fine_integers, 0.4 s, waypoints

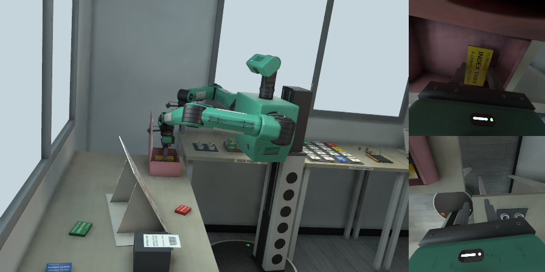R 367 -391 146, -1 0 -100, 0 -100 0, 36. L 498 -196 52, -1 0 -100, -11 -99 0, 50. Base. Camera 942 1789 737, -30 -92 -26, -95 28 12
36726,-39125,14610,-31385,12,118,3571,49797,-19568,5200,31329,-1781,-88,5047,0,0,0

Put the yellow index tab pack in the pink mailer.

36683,-39161,14607,-31376,14,115,3571,49710,-19576,1818,31343,-1790,10,4591,-2,-12,-2
